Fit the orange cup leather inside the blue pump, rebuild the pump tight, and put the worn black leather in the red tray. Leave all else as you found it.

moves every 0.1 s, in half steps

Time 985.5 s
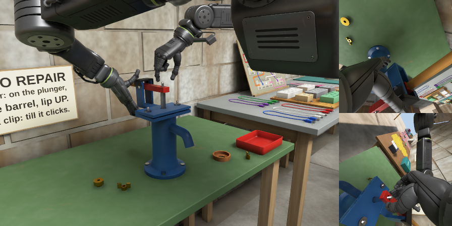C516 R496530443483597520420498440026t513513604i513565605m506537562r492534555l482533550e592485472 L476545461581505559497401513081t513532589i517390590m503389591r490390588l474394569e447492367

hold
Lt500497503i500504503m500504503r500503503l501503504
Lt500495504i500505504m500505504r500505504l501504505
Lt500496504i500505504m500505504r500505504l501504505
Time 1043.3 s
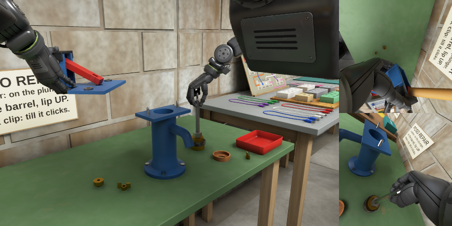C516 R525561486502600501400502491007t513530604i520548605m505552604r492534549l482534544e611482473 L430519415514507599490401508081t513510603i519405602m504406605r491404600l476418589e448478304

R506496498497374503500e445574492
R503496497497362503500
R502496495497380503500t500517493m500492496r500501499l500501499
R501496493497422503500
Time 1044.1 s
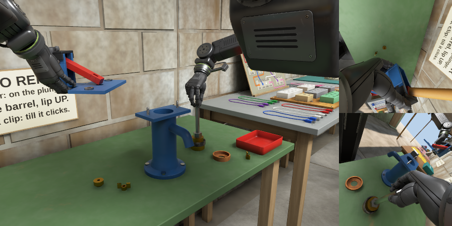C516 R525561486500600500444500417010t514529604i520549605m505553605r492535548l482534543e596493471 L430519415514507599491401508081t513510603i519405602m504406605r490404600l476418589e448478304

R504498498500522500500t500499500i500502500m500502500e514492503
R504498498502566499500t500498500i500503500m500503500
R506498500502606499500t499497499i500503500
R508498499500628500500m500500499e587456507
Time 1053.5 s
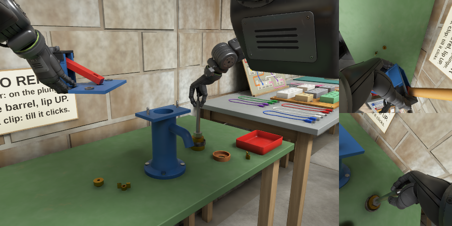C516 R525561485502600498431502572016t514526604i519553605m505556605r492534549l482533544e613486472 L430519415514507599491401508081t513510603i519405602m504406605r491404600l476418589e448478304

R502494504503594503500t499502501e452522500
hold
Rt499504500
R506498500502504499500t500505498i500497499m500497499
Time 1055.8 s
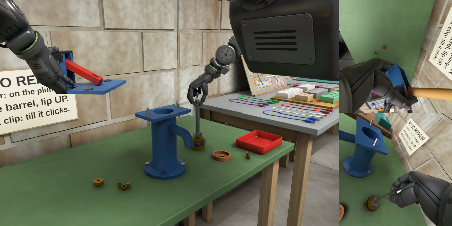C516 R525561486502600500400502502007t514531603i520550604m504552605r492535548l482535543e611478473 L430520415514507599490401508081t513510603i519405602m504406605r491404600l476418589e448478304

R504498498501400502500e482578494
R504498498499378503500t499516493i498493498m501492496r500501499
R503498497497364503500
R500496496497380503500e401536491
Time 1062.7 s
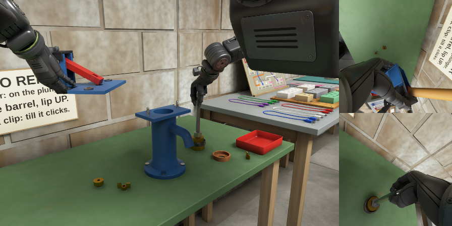C516 R525561486500600500457500590009t513530604i520549605m505553605r492534551l483534547e608491472 L430519415514507599491401508081t513510603i519405602m504406605r491404600l476418589e448478304

Rr500500498l500500498
hold
Rm500495498r500500498l500500498
R504498500500486500500
R506498500500444500500
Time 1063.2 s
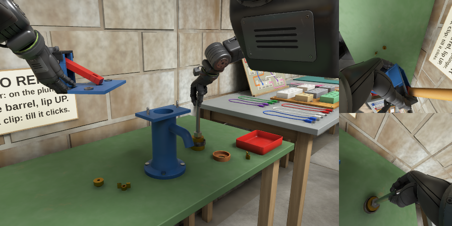C516 R525561486500600500456500590008t513530604i520549605m505552604r492534549l482533544e608491472 L430519415514507599491401508081t513510603i519405602m504406605r491404600l476418589e448478304

R506500498500402500500r500501499l500501499e542468502
R507500497500372500500t500515495i498493498m500494498
R506500498499368503500t500517494i498492497m500493498e503428507
R504498500500386504500t500518492i498491496m500492497r500501499l500501499
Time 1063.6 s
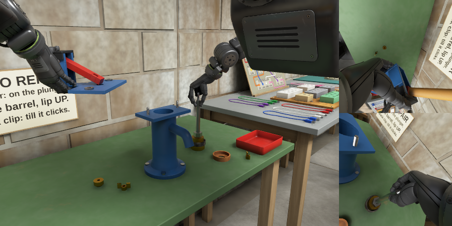C516 R526561485502600499407503536007t514531604i520549605m505553605r492535548l482534543e614484472 L430519415514507599491401508081t513510603i519405602m504406605r491404600l476418589e448477304

R502496506502408506500i498490496m499491496e478464505
R501496508503422503500
R502496504501418502500i499491497r499501499
R504498498499400503500
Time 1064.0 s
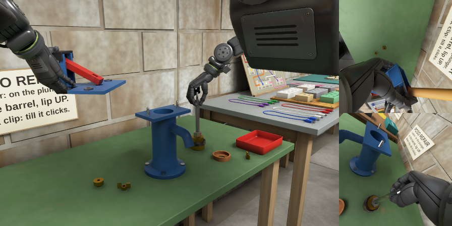C516 R525561486502600501401503488006t514532603i520548605m504553604r491536547l482535542e612481473 L430519415514507599491401508081t513510603i519405602m504406605r491404600l476418589e448477304

R505498496497382503500 Lr499522505
R503498497497368503500
R500496496497376503500t499516493m501491496
R500496496497414503500
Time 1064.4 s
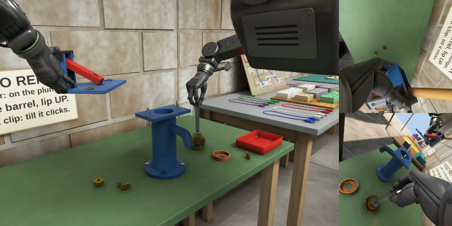C516 R525561486500600501433501426006t514532603i520547605m505553604r491536547l482535542e602492471 L430519415514507599491401508081t513510603i519405602m504406605r491404600l476418589e448477304

Rt499511496i498495498m500494498
Rt500503499i500499499m499498499
Rt500499500i500501500m499500500
R506498498500502500500t500499500i500501500m500501500
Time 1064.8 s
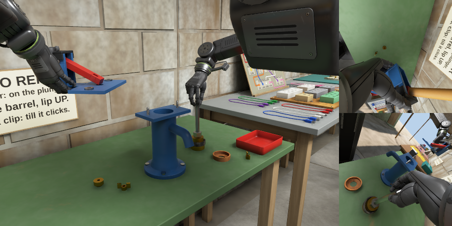C516 R525560486500600500442500419009t514530604i521549605m504553605r491536547l482535542e598494471 L430519415514507599491401508081t513510603i519405602m504406605r491404600l476418589e448477304

R503498497500516500500t500499500i500502500m500502500e508492503
R503498497502558499500t500499500i500503500m500503500
R504498498502600499500t500497500i500504500m500503500
R506498500502628499500t500498499m500501500e583456507
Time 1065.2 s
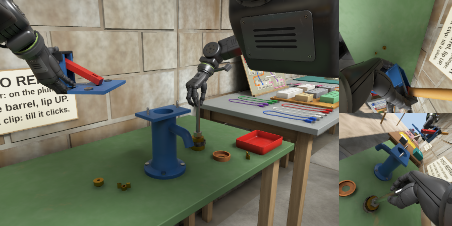C516 R525561486502600501416502445016t515526604i521552605m504557605r491536547l482535542e604491472 L430520415514507599490401508081t513510603i519405602m504406605r490404600l476418589e448478304

R506496498499630503500t499499499m500499500e555428508
R505494496498612505500m500497500
R504496494498592505500t499499500i500502500m500498500r500500501l500500501e498424505
R503496492497578503500t499498501m501500500r500498505l501498504e499464503 Le499502507
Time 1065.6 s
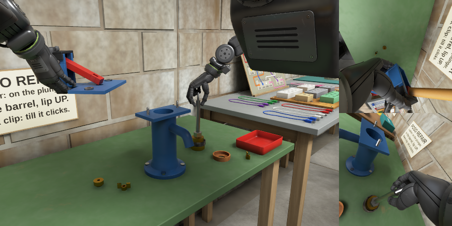C516 R525561486502600501400502507016t514526603i521554605m504554605r491536547l481535543e611479473 L430519415514507599490401508081t513510603i519405602m504406605r490404600l476418589e448478304

R503498490497580503500t499497501i500502500r500499504l500499503e516522498 Le498500505
R505498496499602503500r500499506l501498505e524560495
R503496503503624503500i499501500m500501500 Lr500522505
R503492507505640502500r500499504l501499503
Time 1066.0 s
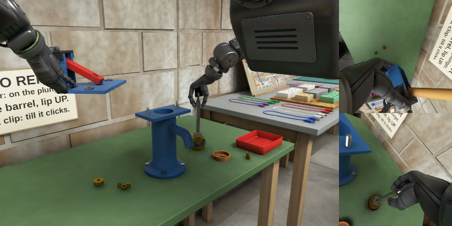C516 R526561485502600498421503562021t513523604i520556605m505556605r491534554l482533548e614484472 L430519415514507599491401508081t513510603i519405602m504406605r491404600l476418589e448478304

R500492504505626502500t499504500i500497500m500501500l500500502e445540499
R501494502503584503500e452518500
Rt500504500i500496500
Rt500504500i500496500
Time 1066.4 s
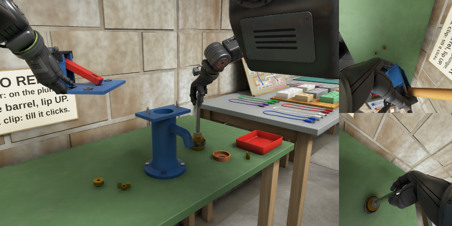C516 R525560486500600500457500590016t512527604i520553605m505557605r491534555l482533550e607489472 L429520415514507599490401508081t513510603i519405602m504406605r491404600l476418589e448478304

Rt500504500i500496500
R506498498500498500500t500499500i500496500
R504498498500480500500t501505498i499498499m500497499
R504500498500438500500t501512496i498495498m500494498r500500498l501500498
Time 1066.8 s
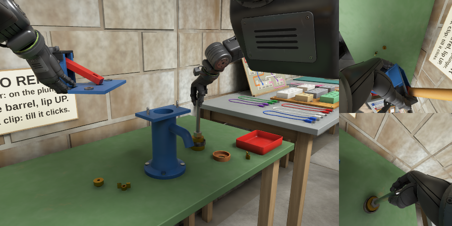C516 R525561486500600500452501588012t513528604i520550605m505556604r491534555l482533550e607489472 L430519415514507599491401508081t513510603i519405602m504406605r491404600l476418589e448478304

R504500498500398500500e544466501
R506498498500376500500t501511496r500500497
R507496497499374503500t501512496i499494498m500497499l501500498
R505496502500390504500t500512495i499493497m500495498r500500498
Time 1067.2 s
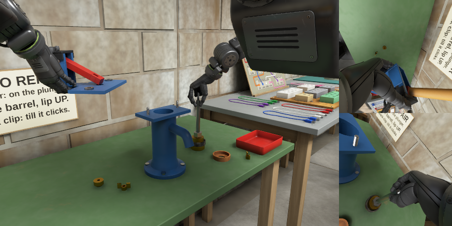C516 R526561485503600499407503537007t514533603i519549605m505555604r491534552l483533547e613482472 L430519415514507599491401508081t513510603i519405602m504406605r491404600l476418589e448478304

R503494507502410506500t499513495i499493497m500493497r500500498l500500498
R501492508504424505500m500491497r500500498l500500498 Lr499522505
R500494504503422503500t498512495m500490496r500500498
R503494501501404502500t498513495r500500498l500501498
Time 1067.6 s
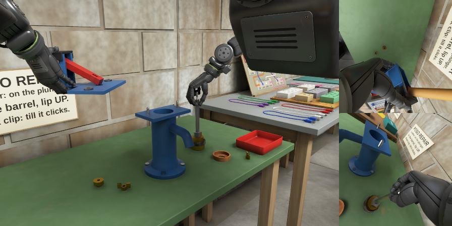C516 R525561486502600501401502490005t515533603i519547603m505554604r492533550l482533545e612480473 L430519415514507599490401508081t513510603i519405602m504406605r491404600l476418589e448478304

R504494498497384503500r500501498
R503494497497368503500e422564493
R500494496497370503500
R500494496497408503500
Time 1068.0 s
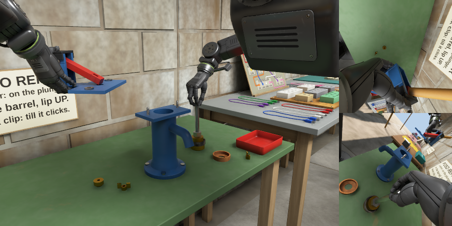C516 R525561486500600501432501426005t515534603i519546603m505554604r492534548l482534544e603491472 L430519415514507599491401508081t513510603i519405602m504406605r490404600l476418589e448477304

Rt498509496i500497499m500492497r500501499l500501499
Rt500503499i500499500m500497499r500500499l500501500
Rt501499500i500501500m500500499r500499500l500500501
R506496498502502499500t501499500i500502500m500501499r500499501l500499501
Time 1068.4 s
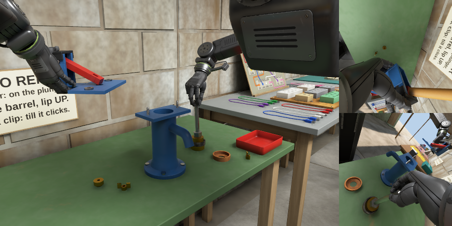C516 R525560486500600500442500419007t514532603i519546603m505556605r492534548l482534544e597493471 L430519415514507599491401508081t513510603i519405602m504406605r490404600l476418589e448477304

R504498498502512499500t500498500i500503500m500501499l500499500
R504498498500552500500t500498500i500504500m500502500e542488507
R504498498500594500500t500498500
R507498497500622500500
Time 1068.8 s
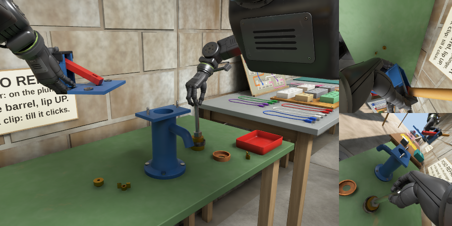C516 R525561486502600501418502442012t514530603i519550603m505558604r492534549l481533544e603491472 L430520415514507599490401508081t513510603i519405602m504406605r490404600l476418589e448478304

R507496497501628502500m500499500e565438506
R505496496500614504500t500499500m500498500e528424506
R502494495500594506500m500497500e499422507
R503496492498578505500m500497500e497456503
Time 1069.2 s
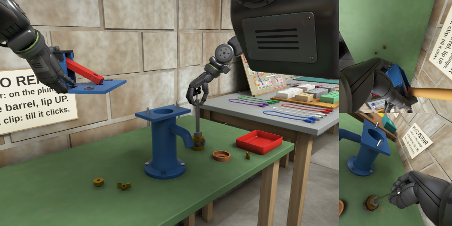C516 R525561486502600501400502498012t514529603i519551603m505556604r492534549l481533544e611479473 L430519415514507599491401508081t513510603i519405602m504406605r490404600l476418589e448478304

R503496492497576503500 Lr500522505
R504498494498590501500
R504496498501610502500
R503494503503628503500e481558497
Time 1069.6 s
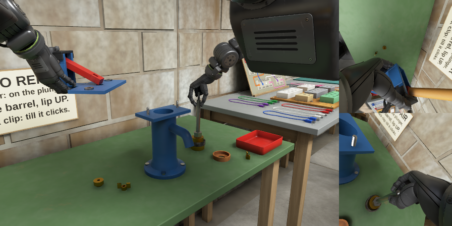C516 R526561485502600499416503555012t514528603i519551603m505555604r492534549l481533544e613482473 L430519415514507599491401508081t513510603i519405602m504406605r491404600l476418589e448478304

R502494506504634505500t498498501i501504502m501502501r500500506l501499505
R502494504503604503500t498501501i501501502r500500507l501499506
R500496500503560501500i500499502
Rt500503500i500501500
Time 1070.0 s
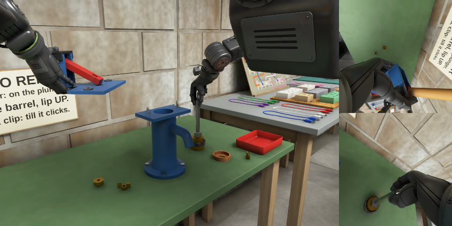C516 R525560486500600500457501590014t512528604i520552606m506556605r492534555l482532550e607489472 L429520415514507599490401508081t513510603i519405602m504406605r491404600l476418589e448478304

R506500500t501506498i499497499m500496499
Rt502512496i499494498m499492498r500500498l500501498
Rt501508497i499495498m499494498l501500498
R504498498t501508497i499495498r500500497l501500498
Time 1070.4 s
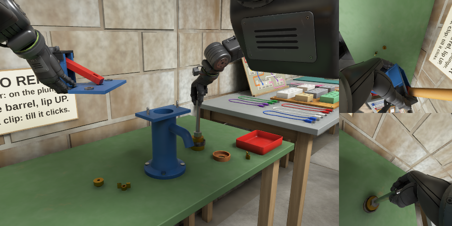C516 R525560486501600500458500591010t513531604i520551605m505554605r492534554l483533548e607489472 L430519415514507599491401508081t513510603i519405602m504406605r491404600l476418589e448478304

Rt501511496i499495498m500495498l501500498
Rt501512496i499494499r500500498l500500498
R504498498501494502500r500500498l500500498
R506498498501458502500t501512496i499494498m500494498r500500498l500500498
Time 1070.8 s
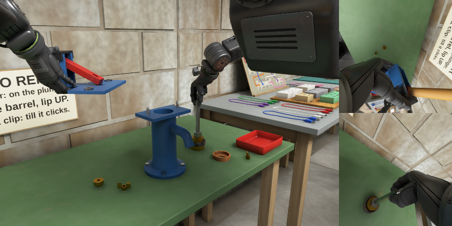C516 R525560486500600500456500590009t513531604i519551605m505553605r492533551l483533546e607489472 L430519415514507599491401508081t513510603i519405602m504406605r491404600l476418589e448478304

R506498498500414500500t501513495i499493497r500500498e538470502 Lr499522505
R507498497500382500500t501515494i499492497m500493497r500500498l500501498
R507498497498372501500t501517493i499491497m500492497r500501498
R504496500500400504500t501518493
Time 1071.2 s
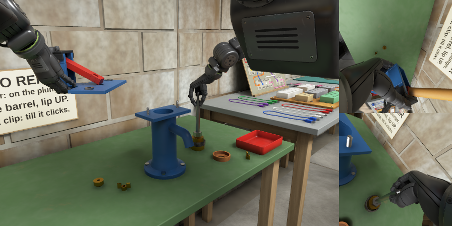C516 R526561485502600499411502545008t513531603i520550605m505553604r492534549l482534544e613483472 L430519415514507599491401508081t513510603i519405602m504406605r490404600l476418589e448478304

R502494506l500501499
R502496504502478504500m500491497r499501499
hold
hold
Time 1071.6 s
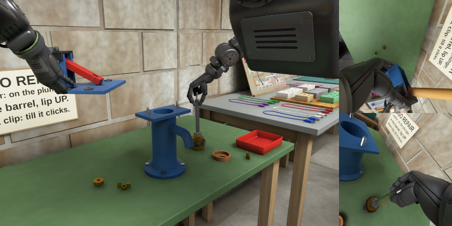C516 R525560486501600500405500530008t512532603i520550605m505554605r491535548l482535543e613479473 L430520415514507599490401508081t513510603i519405602m504406605r490404600l476418589e448478304

hold
hold
Rt502518492i498491497m499489495r500501499
Rt502519492
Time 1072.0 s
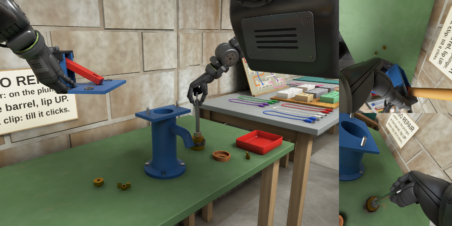C516 R525560486501600500405500530008t512532603i520550605m505554605r491535547l482535543e613479473 L430519415514507599491401508081t513510603i519405602m504406605r490404600l476418589e448478304

R504496498i498490496
R504492498t502519491
R506486498
hold
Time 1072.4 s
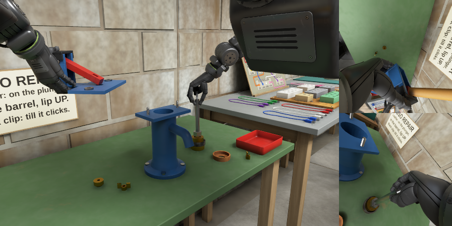C516 R525560486501600500405501530007t512532603i520550605m505554605r491536547l482535543e613479473 L430519415514507599491401508081t513510603i519405602m504406605r490404600l476418589e448478304

hold
hold
R504494498
R504494498
Lr500522505
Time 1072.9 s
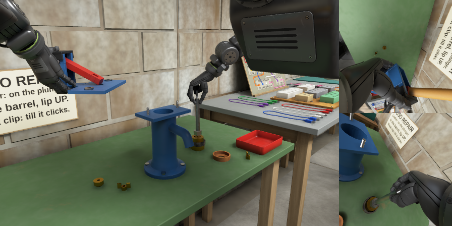C516 R525559486501600500405501530007t512532603i520550605m505554605r491536547l482535543e613478473 L430519415514507599491401508081t513510603i519405602m504406605r491404600l476418589e448478304

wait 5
R505498496
hold
hold
Rt501518492m500488495
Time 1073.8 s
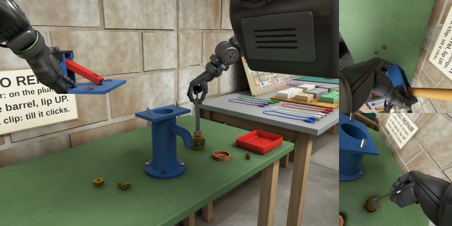C516 R525559486501600500405500530007t512532603i520550605m505554605r491536547l482535543e613478473 L430519415514507599491401508081t513510603i519405602m504406605r491404600l476418589e448478304

hold
hold
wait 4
R504492500
R505490502e494488502 Lr499522505
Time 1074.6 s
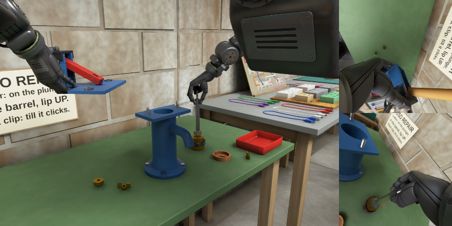C516 R525559486501600500405501530007t512532603i520550605m505554605r491536547l482535543e613478473 L430519415514507599491401508081t513510603i519405602m504406605r491404600l476418589e448478304

R505490511501504502500
R506492519501506502500
R505490528500508500500
R506488534500508500500
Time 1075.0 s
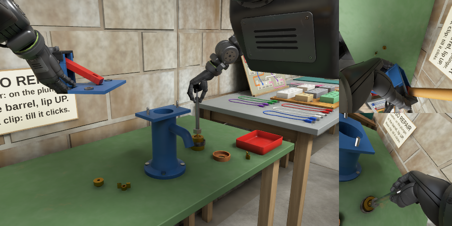C516 R525558489500600500405500532007t512532603i520550605m505554605r491536547l482535543e613477473 L430519415514507599491401508081t513510603i519405602m504406605r490404600l476418589e448478304

R506496545500510500500
R505508554501512502500
R505514560503514501500
R506516562502516499500
